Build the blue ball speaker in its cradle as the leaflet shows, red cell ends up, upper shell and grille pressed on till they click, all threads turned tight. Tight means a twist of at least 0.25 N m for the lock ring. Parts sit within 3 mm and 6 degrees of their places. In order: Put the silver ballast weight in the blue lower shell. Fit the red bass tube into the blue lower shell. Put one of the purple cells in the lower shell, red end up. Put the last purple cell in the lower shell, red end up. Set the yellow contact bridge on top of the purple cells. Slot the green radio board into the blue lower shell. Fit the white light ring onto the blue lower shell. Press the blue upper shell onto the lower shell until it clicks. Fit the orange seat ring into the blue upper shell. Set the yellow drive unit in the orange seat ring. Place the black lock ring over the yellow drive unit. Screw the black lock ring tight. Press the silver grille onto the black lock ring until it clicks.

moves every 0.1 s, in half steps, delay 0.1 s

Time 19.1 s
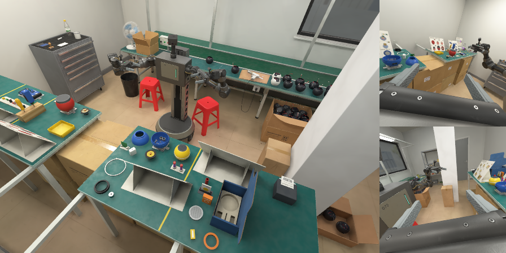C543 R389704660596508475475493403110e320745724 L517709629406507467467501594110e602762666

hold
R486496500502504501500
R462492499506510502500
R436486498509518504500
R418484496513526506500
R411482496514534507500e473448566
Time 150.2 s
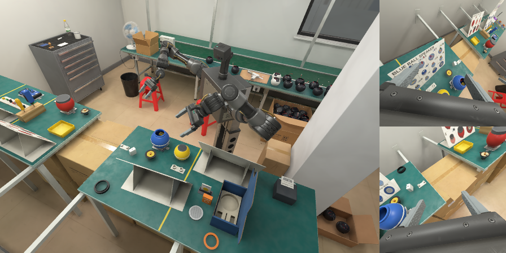C543 R417714566438564454440500580089e457656658 L495664421428570496474478594110e597647409

L536564406513480492500
L535564408511480491500
L537566409512480489497e520536492
L537568412511478488500
L539570413511478488496
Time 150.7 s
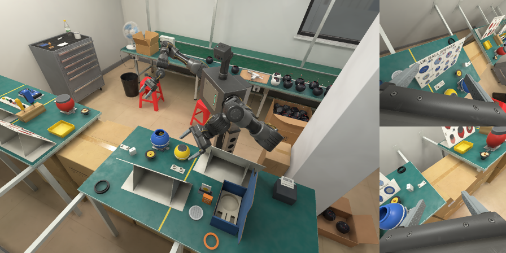C543 R417714566438564454440500580089e457656658 L505681398435576493458471586107e602658406

L538572415508478488500
L538576415508476488500
L537580419509476487500
L539580423509476487500
L540584426507478486500
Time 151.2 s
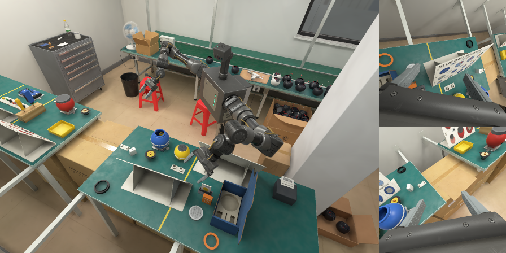C543 R417714566438564454440500580089e457656658 L515701376446583488438470572106e604666404

L540584426506478487500
L541586428506478484500
L542588430506478484500e492508497
L540588433506480484500
L541588436504482483500
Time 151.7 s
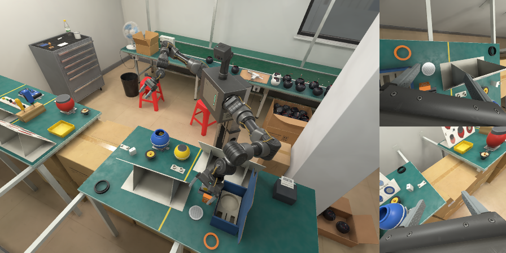C543 R417714566438564454440500580089e457656658 L525722358459590485423475558106e602669403

L542592437504482483500
L541592438504482483500
L540592440502484482500
L539594442502486479500e438524492
L538596443502488479500e428536493
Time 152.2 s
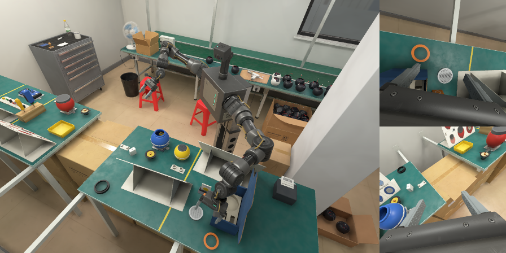C543 R417714566438564454440500580089e457656658 L534743345474595484413484547106e591672401

L538596446503488481500e414542496
L533590450501490481500e407550498
L531582458499494483500e401564508
L521564473499496487500e415560508
L511542483498498492500e440546511
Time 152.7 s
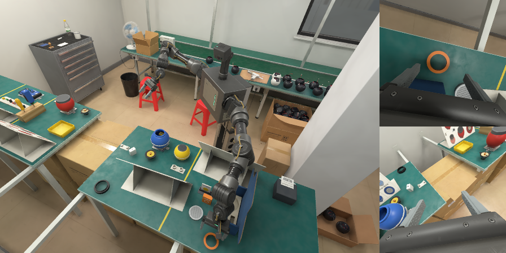C543 R417714566438564454440500580089e457656658 L544766332491598484408498539106e569685402

L503518492e469524506
L501506498499500497500e488508504
Le499498502
hold
L498498499
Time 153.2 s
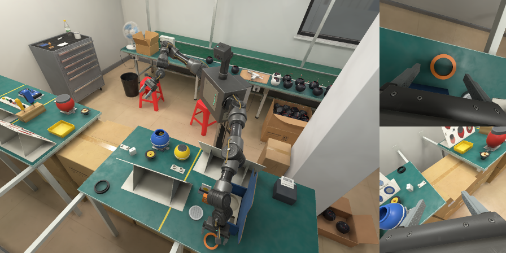C543 R417714566438564454440500580089e457656658 L544768332493598484408500539106e565688403

hold
hold
hold
L499514504500500500497
L497526505500500500494
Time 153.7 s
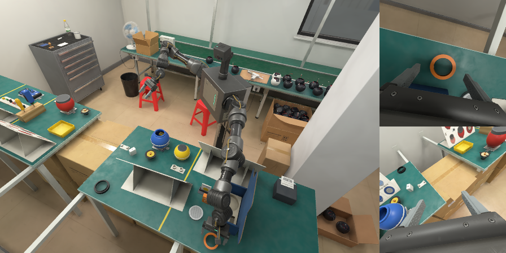C543 R417714566438564454440500580089e457656658 L544769332493598484408500539105e565688403

L497536505
L496536499500500500496
L498536499
L497532498500500500497
L501528498
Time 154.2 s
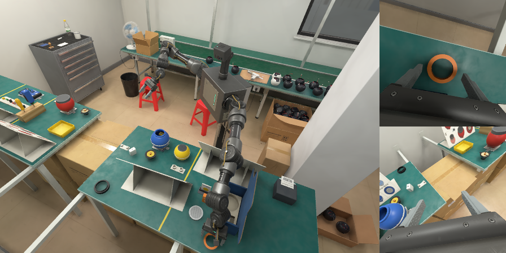C543 R417714566438564454440500580089e457656658 L543777332494599484408500539093e563695404

L498524499
L501514498
hold
L500500500
L499500502500500500460
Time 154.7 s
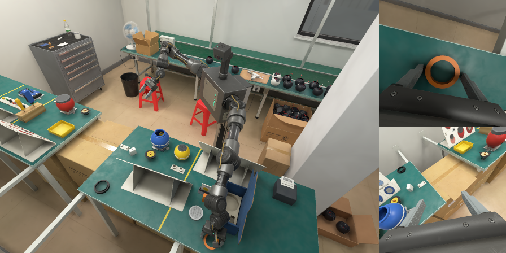C543 R417714566438564454440500580089e457656658 L543781331494599484408500539093e561698405

L499500502500500500460
L500500500500500500460
L500500500500500500490
L500496500500500500490
L500478500500500500490
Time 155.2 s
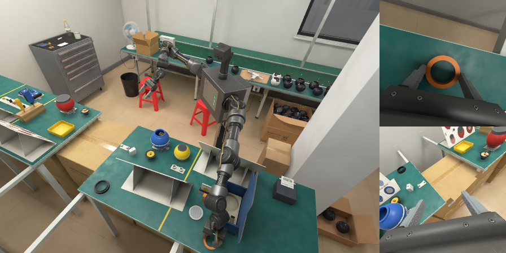C543 R417714566438564454440500580089e457656658 L543781332494599484408500539080e561698405

L500454500499500502500
L498430503499502504500
L494414508498504506500
L481400518498510511500
L468390529496514517500
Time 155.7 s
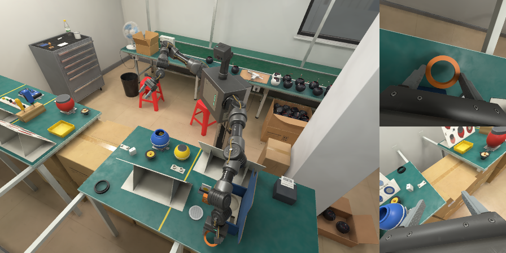C543 R417714566438564454440500580089e457656658 L541764333489598483409497542080e572684401

L461388537496518521500
L459388543496520521500
L457390546498522521500
L456394552498522518500
L455398557499522516500
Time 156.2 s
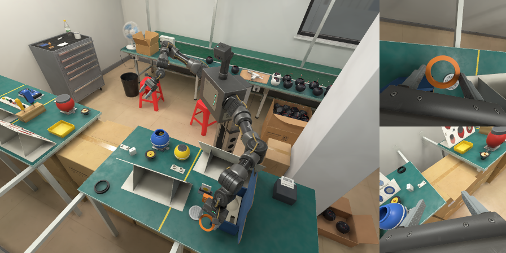C543 R417714566438564454440500580089e457656658 L531737343470594482419485557080e591674401

L455400564500522514500e527470506
L453406570501522513500e519462508
L452414579501524513500e514460507
L450424589502524511500e514470507
L449434598502524511500e513474506
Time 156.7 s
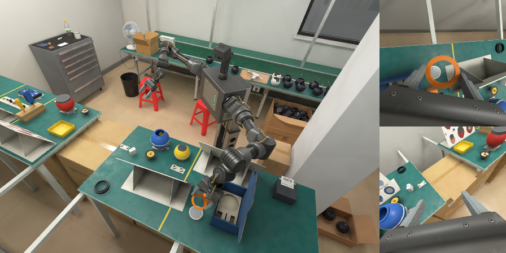C543 R417714566438564454440500580089e457656658 L520715360457590489433477571080e597666403

L449448605502524508500
L448462610503526507500
L449476613504526505500
L448488617504524505500
L448500617503524502500
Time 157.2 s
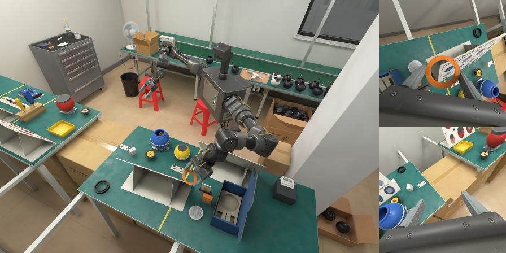C543 R417714566438564454440500580089e457656658 L508706386451587498450473583080e597664403

L449510620503524502500
L450518618503526499500e470482502
L450524618501524498500
L451528616501524498500
L452532615502522497500
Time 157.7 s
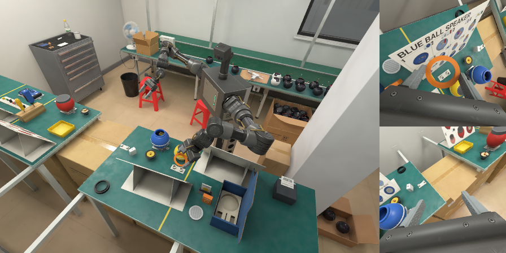C543 R417714566438564454440500580089e457656658 L496710414452587508467474591080e589660404

L452534612501522496500
L452538612499522494500
L451540614497522493500
L452540612497522491500
L451540609497520491500e396474529
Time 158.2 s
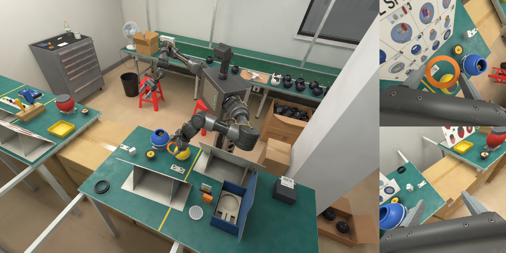C543 R417714566438564454440500580089e457656658 L484718441458590514483477596080e569655407

L451540609494518491500
L453540606492516490500
L453542603491516489500
L450540604491516489500
L450540604488514489500e378488582
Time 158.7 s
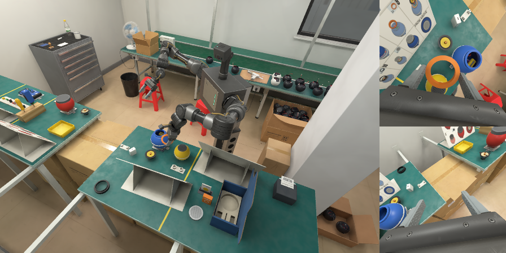C543 R417714566438564454440500580089e457656658 L472728466469594513495485599080e540650419

L450538604486512488500e380488598
L451540602484512487500e385494608
L451536595486510488500e397500611
L456532584486508488500
L468524563488506492500
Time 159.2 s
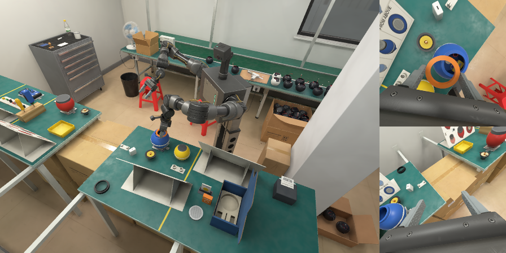C543 R416714566438564454440500580089e457656658 L459738492481598503504498600080e514649444

L481518540492504494500
L491510518
hold
hold
hold
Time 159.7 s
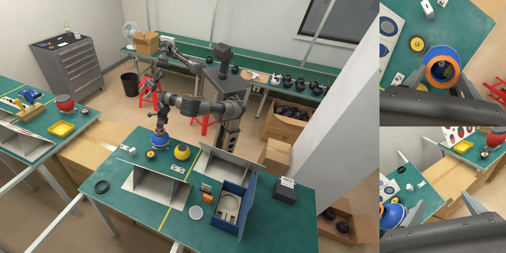C543 R417714566438564454440500580089e457656658 L457740495482598501505500600080e508650452

hold
L500504500
L500510500
L503512499
L503512499
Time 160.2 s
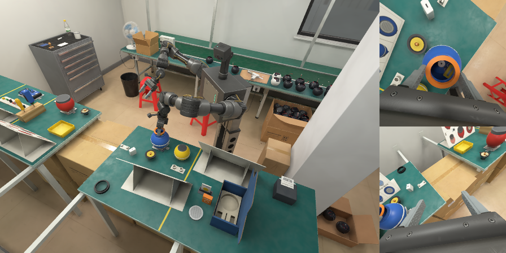C543 R417714566438564454440500580089e457656658 L457742495482598501505500600080e508651452

L503510499498500499500
L500508500
L499508502
L500510500
L502510501
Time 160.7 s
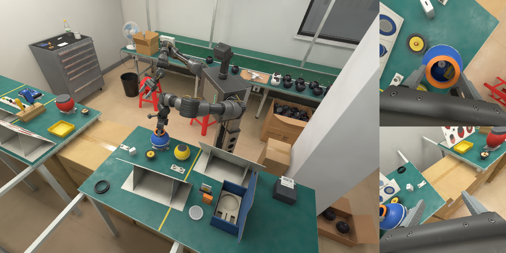C543 R417714566438564454440500580089e457656658 L457744495483599500505501600080e507653453

L501506498
L500504500
hold
L500500500
hold
hold
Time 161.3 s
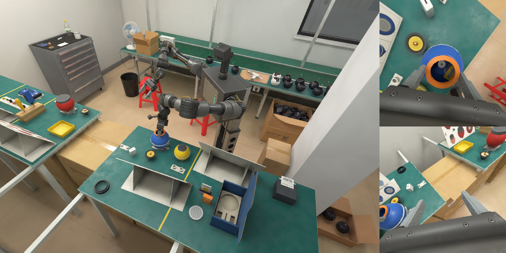C543 R417714566438564454440500580089e457656658 L457745495483599500505501600080e507653452

hold
L500500500500500500510
L500500500500500500508
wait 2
L502496501
L503484499
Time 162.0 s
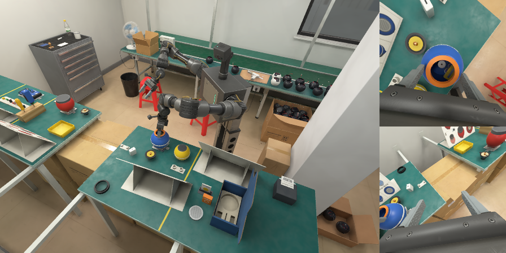C543 R417714566438564454440500580089e457656658 L457745495483599500505501600088e507653453

L499470497
L494458484502508504500
L488458471506516506500
L483472453506526509500
L481488442507532512505
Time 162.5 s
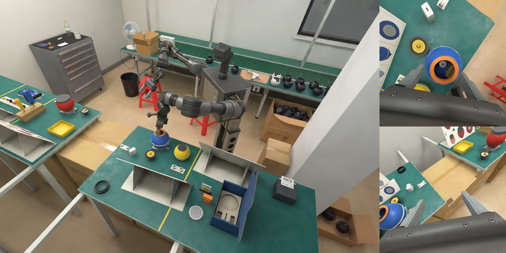C543 R417714566438564454440500580089e457656658 L455737490480598504514499599088e512649447

L481500439507536512500
L482502445508536513509
L483504450508536513500
L485504454507536512503
L485506454508538510500
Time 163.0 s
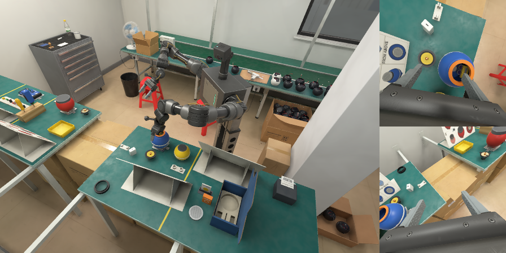C543 R417714566438564454440500580089e457656658 L451737478473595516541496591100e520653433

L487510455508538510503
L487516458509538511500
L489520462509536511500
L490526464509536511500e513522480
L491534470508536510500e503528488
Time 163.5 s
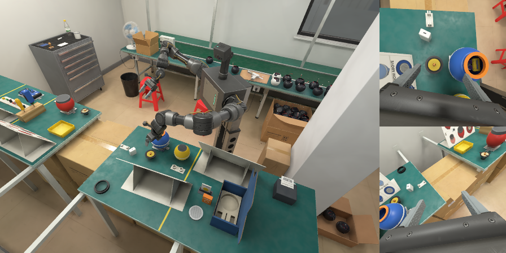C543 R417714566438564454440500580089e457656658 L448741467473591533570495571103e525659426

L493540474508538510500e499532490
L494546479509538511503
L496552481511538509500
L496554481511536509500
L495554482509532508500
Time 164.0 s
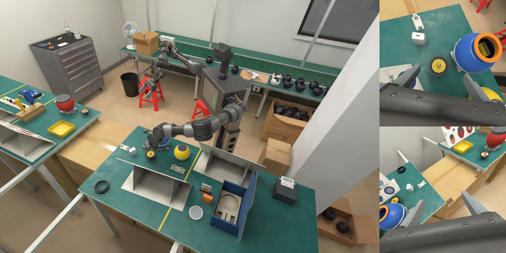C543 R417714566438564454440500580089e457656658 L447751462478586546588497548106e523669426

L494554484508530510500
L495544489506522509500
L494532494504514505500
L498516496
hold
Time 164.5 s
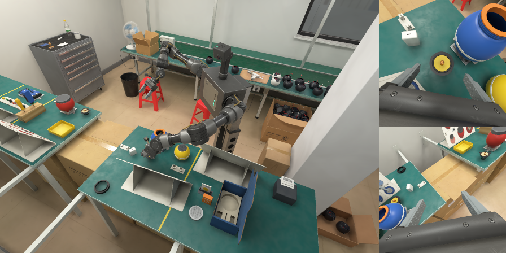C543 R417714566438564454440500580089e457656658 L446762459483582555595500530106e519677428

L500498500500500500500
hold
hold
hold
L498512511
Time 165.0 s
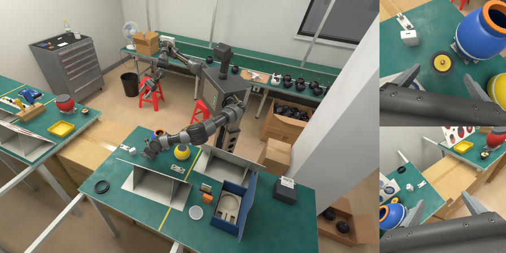C543 R417714566438564454440500580089e457656658 L446762459483582555596500529106e519677428

L494524520500500500496
L491534528
L490534529500500500492
L491532528
L492528523500500500496
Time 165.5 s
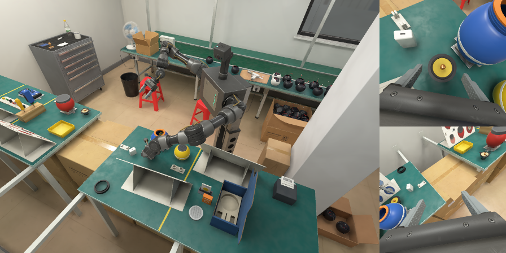C543 R417714566438564454440500580089e457656658 L444769465484582555596500529097e516682431

L492522519
L496518514
L499512509
hold
hold
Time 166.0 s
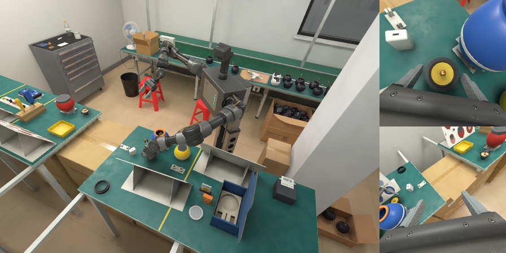C543 R417714566438564454440500580089e457656658 L442773468484582555596500529093e514685433

L502500501499500502460
L500500500500500500460
L500498500500500500460
L500500500500500500490
L501496498500500500490
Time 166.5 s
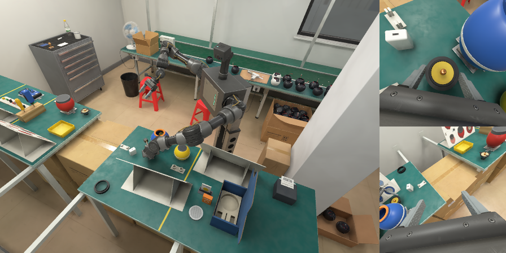C543 R417714566438564454440500580089e457656658 L442773468483582555596500529079e514685433

L504480491500500500490
L506462480
L513444473502498501500
L522432471502492501500
L534418489502480501500
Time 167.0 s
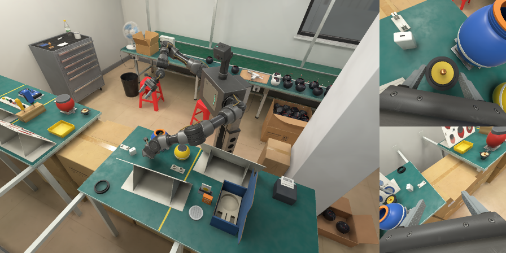C543 R416714566438564454440500580089e457656658 L445764464482582555595500531079e519678428

L544408510500470500500
L547408524500464500500
L542412523502460501500
L536420522502458501500
L533424519500458500500e554458476
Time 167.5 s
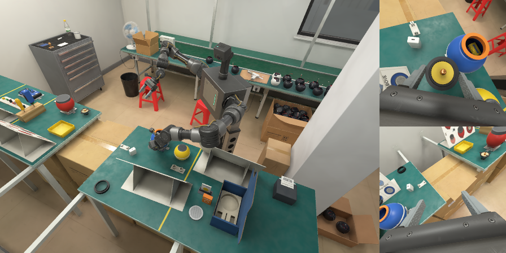C543 R417714566438564454440500580089e457656658 L455743467465581546581501559079e537666416

L533432527500460500500e538456489
L534438539500460500500
L534452557501460498500
L534464568501460498500
L533480577501462498500
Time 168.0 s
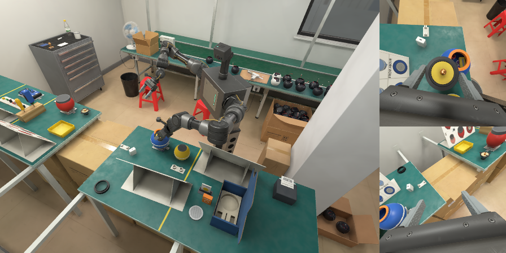C543 R417714566438564454440500580089e457656658 L463729478452582532556501583079e541657416

L530488578500466500500
L521496562501474498500
L512502544501484498500
L504504522
hold
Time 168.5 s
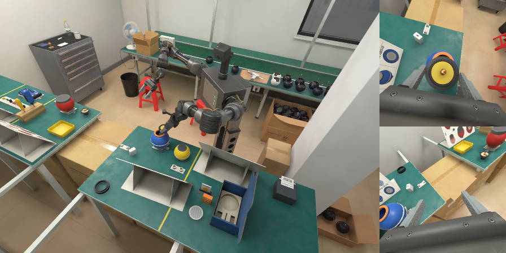C543 R417714566438564454440500580089e457656658 L467728492447582522539500592079e532650425

hold
L503498499
hold
L495502504
L483510508e485502512
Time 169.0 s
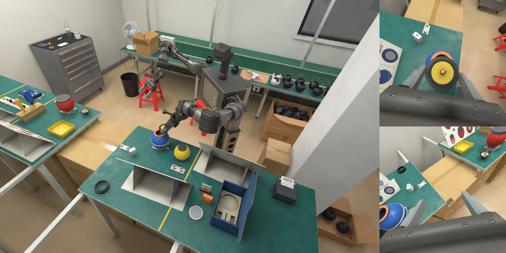C543 R417714566438564454440500580089e457656658 L467729492447582523539500592079e532650425

L468518512501500503500
L460524517
L461522515
L469516513502500501500
L482516509
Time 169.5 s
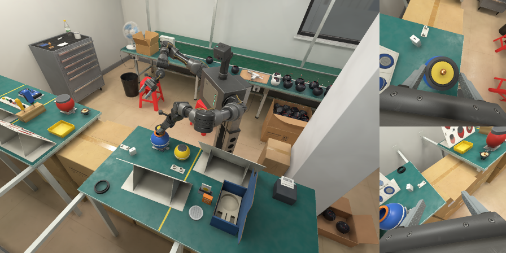C543 R416714566438564454440500580089e457656658 L458734495446581523539500592079e525654429

L493522503
L500530500
L501536498
L500536500
L500530500
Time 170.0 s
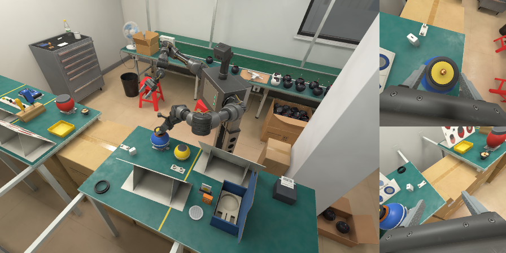C543 R417714566438564454440500580089e457656658 L457742495446581523539500592079e522660429

L502520501
L502510501
hold
hold
hold
L500500500500500500510
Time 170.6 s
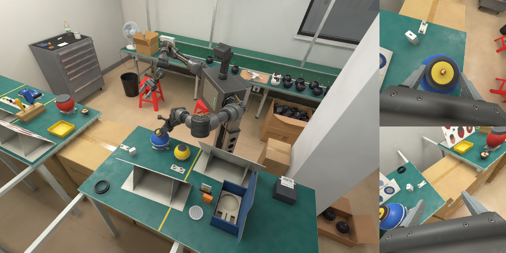C543 R417714566438564454440500580089e457656658 L457744495446581523539500592079e522663429

L501498498500500500509
hold
hold
L502494501
L500480500e504478505
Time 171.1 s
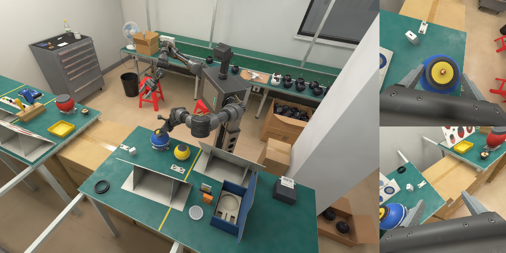C543 R417714566438564454440500580089e457656658 L458744495446581523539500592088e522662428

R500500500 L500458500
L500436500499498502500
L500416493501496506500
L498402482503490509500
L497394472503486514500e548438489
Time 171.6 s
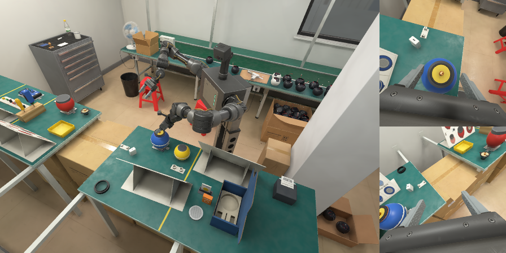C543 R417714566438564454440500580089e457656658 L457727494443579522536500593088e527652428

L496392466505482518500e552440491
L496390463505480518500
L496392463505478518500
L495396468505480518500
L494406469504484515500
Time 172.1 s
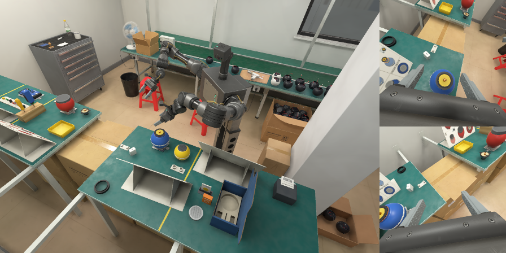C543 R417714566438564454440500580089e457656658 L456701485429569514520501598088e540639426

L497424476502488511500
L498448482503492507500e525474502
L499470490
L498486496501498503500
hold
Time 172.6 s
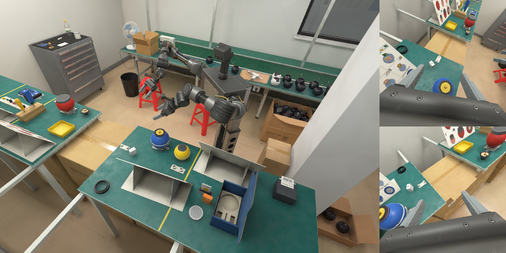C543 R417714566438564454440500580089e457656658 L456689481424564511514500599088e546634426

hold
hold
hold
B500500504
B500500511
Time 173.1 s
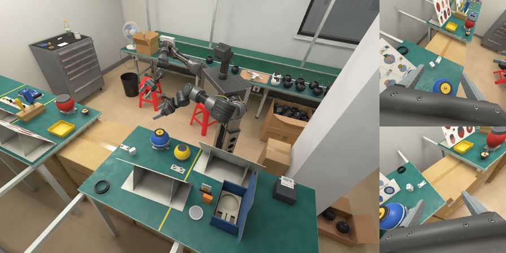C543 R417714565439564454440500580089e457656658 L456689481424564510514500599088e546634426

B500500520
B500500528
R501500496 L503500495 B500500535
B500500542
B500500550
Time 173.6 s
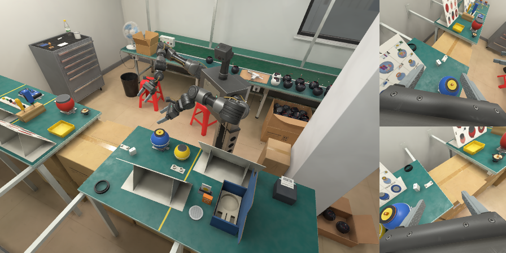C543 R417714548444564448432500573089e447656644 L465689468423564503503500600088e561634423

R501498498 B500500557
B500500562
R502498497 B500500568
L504500498 B500500573
L504500498 B501500576
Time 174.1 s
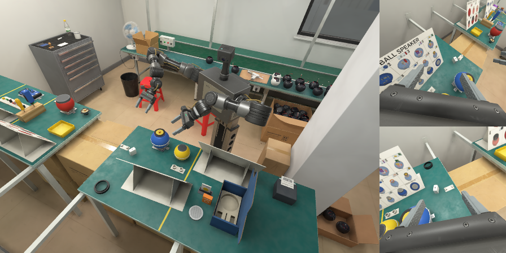C543 R426714507459564435415500553089e432656612 L494689442425564483477500597088e594634423

B501500580
B500500582
B499500584
B500500585
B500500587
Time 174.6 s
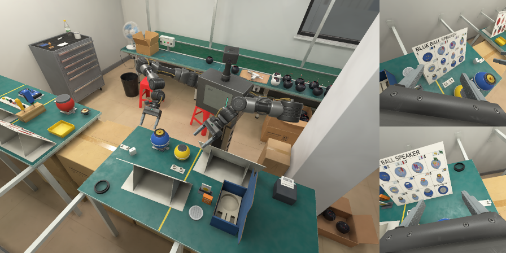C543 R447714468479564426404500528089e424656566 L530689424433564463452500588088e635634434

B500500586
R501500498 B500500584
B500500582
B500500579
B500500576
